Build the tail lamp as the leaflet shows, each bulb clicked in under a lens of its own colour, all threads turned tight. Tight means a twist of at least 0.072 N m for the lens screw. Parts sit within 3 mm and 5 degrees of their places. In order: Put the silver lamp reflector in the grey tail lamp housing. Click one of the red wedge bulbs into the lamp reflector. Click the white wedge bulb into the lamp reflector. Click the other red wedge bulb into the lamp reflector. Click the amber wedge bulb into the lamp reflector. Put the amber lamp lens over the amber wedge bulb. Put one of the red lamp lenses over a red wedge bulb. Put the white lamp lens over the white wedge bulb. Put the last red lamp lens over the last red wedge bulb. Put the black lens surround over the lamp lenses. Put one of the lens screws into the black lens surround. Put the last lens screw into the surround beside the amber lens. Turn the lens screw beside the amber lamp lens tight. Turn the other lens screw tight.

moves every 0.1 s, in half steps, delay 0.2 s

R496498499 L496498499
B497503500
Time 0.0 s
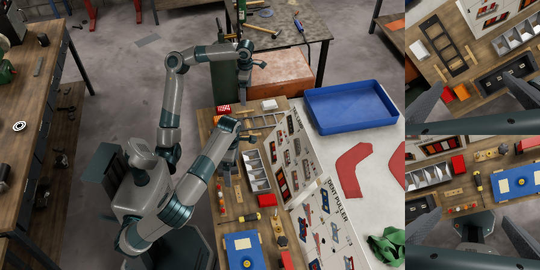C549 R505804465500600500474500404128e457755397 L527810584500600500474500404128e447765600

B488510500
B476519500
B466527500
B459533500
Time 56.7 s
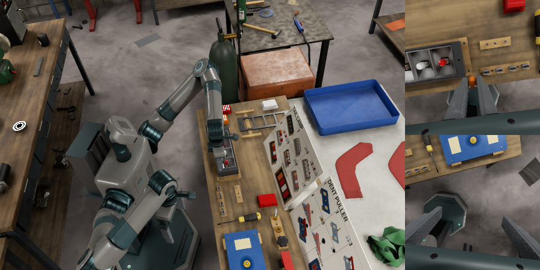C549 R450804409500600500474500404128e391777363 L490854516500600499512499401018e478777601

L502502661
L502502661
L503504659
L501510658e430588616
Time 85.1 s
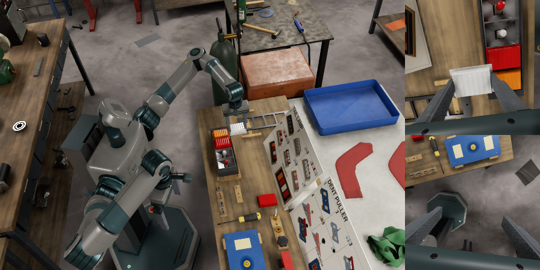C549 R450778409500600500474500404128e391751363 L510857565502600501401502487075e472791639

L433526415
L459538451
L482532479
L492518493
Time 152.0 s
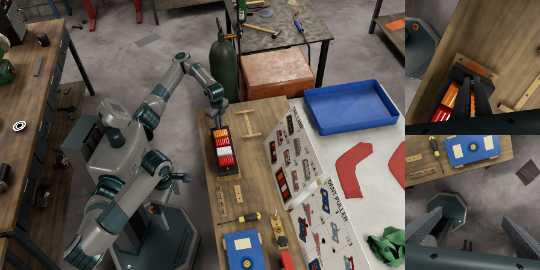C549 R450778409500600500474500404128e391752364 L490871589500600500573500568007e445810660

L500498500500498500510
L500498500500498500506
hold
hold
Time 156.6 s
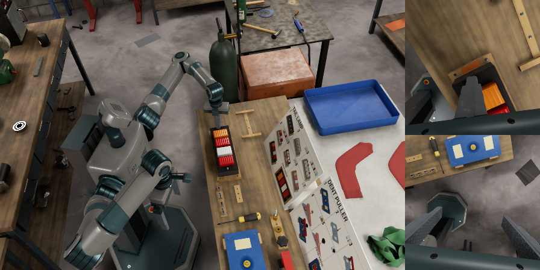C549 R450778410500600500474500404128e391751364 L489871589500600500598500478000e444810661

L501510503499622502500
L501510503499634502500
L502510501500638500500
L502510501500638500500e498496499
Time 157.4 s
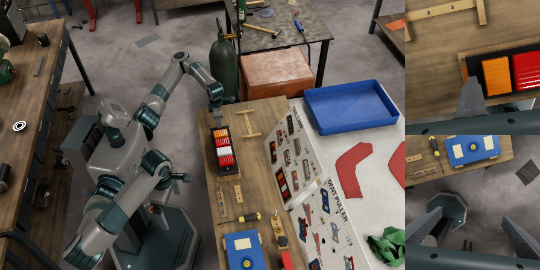C549 R450778409500600500474500404128e392751363 L490871590500600500486500401000e444810661

L499510496500638500500
L499514496500638500500
L497516495500636500500e503498497
L497520495500636500500e503494497
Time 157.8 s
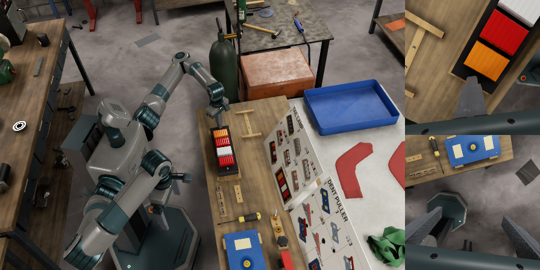C549 R450778409500600500474500404128e392751363 L491871589501600500417500445000e445810660

L497522495500636500500
L496526494499638502500
L495528496499638502500
L495528496499638502500
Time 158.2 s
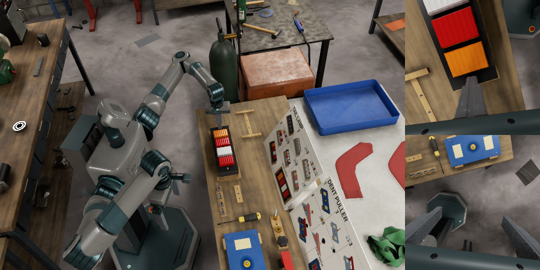C549 R450778409500600500474500404128e392752364 L491871588501600500403501526000e445808660

L492528498499636502500
L492528498499636502500
L492528499499636502500e495504503
L494526500497638501500
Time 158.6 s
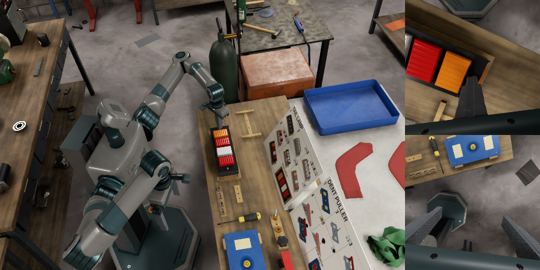C549 R450779409500600500474500404128e392752364 L490871588501600501455500589000e446809660

L493526502497638501500
L493528502497638501500
L492528504499634502500
L494524504499600502500
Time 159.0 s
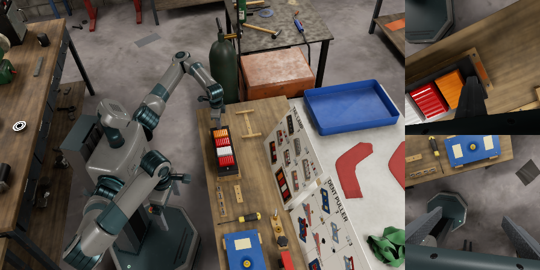C549 R450779409500600500474500404128e392752363 L490871587501600500537499593000e446809660

L496520507499554502500
L498510506
L498498506
L499488508
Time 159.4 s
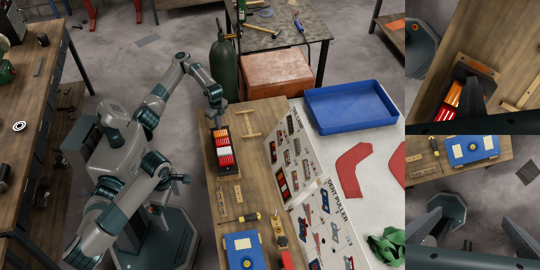C549 R450779409500600500474500404128e392752363 L489871587501600500573500568000e445810660

L501480509500500500517
L501478504
L499484502
L498490499
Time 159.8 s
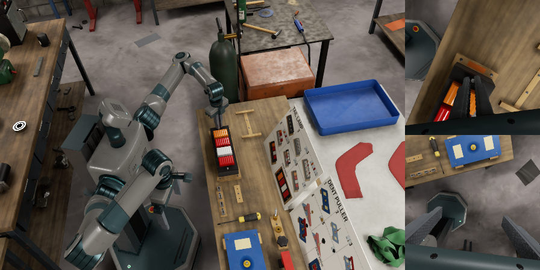C549 R450778410500600500474500404128e392751364 L490868589500600500573500568017e445810660

hold
hold
L498500499
hold
hold
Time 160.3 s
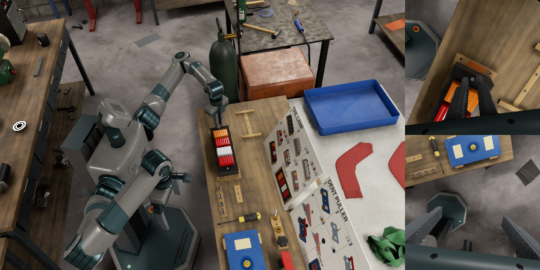C549 R450778410500600500474500404128e391751364 L490867589500600500573500568017e445809660

hold
L498482499500474500500
L499466497500446500500e506484496
L500462481500414500500e518468489
L501470465500396500500e532460481
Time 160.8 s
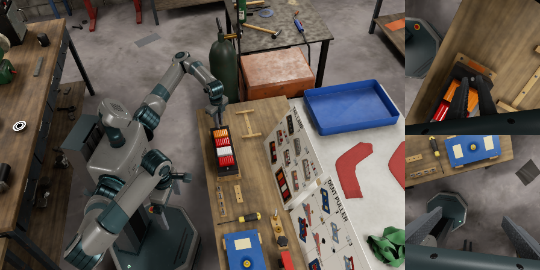C549 R450778410500600500474500404128e391751364 L490865589500600500563500578017e445808660

L503480451500386500500e543452472
L506488443500384500500
L507492441500384500500
L505494441500382500500
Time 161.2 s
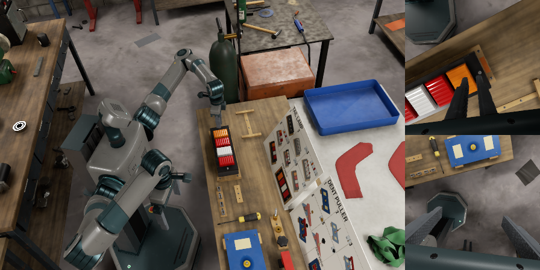C549 R450778409500600500474500404128e391752364 L491861581500600500501500600017e451801656

L503496440500382500500e548452461
L503496440498382499500e545450458
L505496439498382499500e544450455
L505498439498380499500e545454452
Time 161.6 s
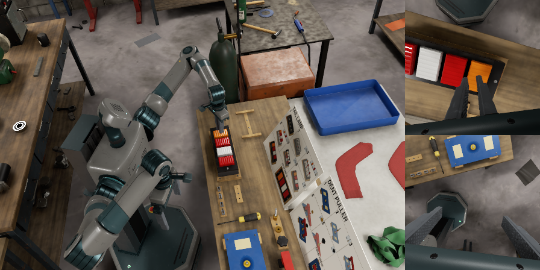C549 R450778410500600500474500404128e391751364 L492860570500600500434500575017e460792649

L507498439500378500500e546454448
L505498439500378500500e545452445
L505498439498376499500e542454442
L506498437498376499500e540454442
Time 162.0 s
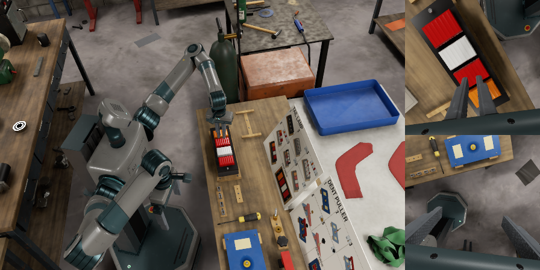C549 R450778409500600500474500404128e391752364 L493860559500600500400500509017e468783640

L506498437498376499503e537454438
L506498437498376499500e536452434
L506498437498374499500e533452431
L506498437498372499500e530450428
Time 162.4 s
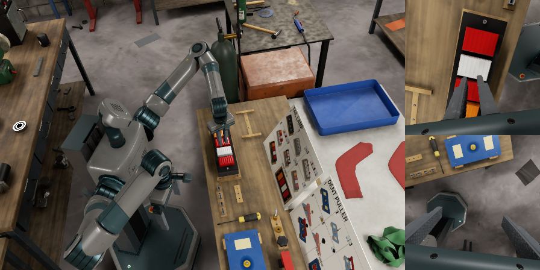C549 R450778409500600500474500404128e391752364 L495860548500600500422500437020e475774628

L506500437498370499500e527452425
L507500435498370499500e525454422
L507500435497370501500e522454421
L507500435497370501500
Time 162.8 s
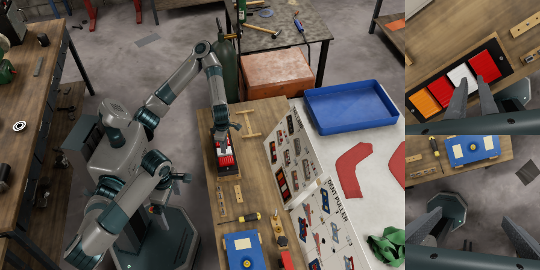C549 R450779409500600500474500404128e391752364 L496860536501600500491500400020e480765615

L506502437498370499500
L506506437500372500500e512456411
L505512441498376499500
L504524457498402499500e515486435
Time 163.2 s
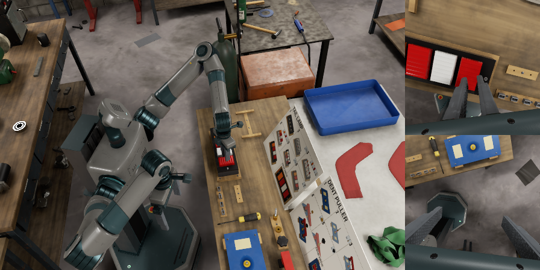C549 R450779409500600500474500404128e391751364 L498861524500600500566500425020e483757599

L501534477498434499500e525516468
L500528494498466499500e522526490
Le513518500
L497504501
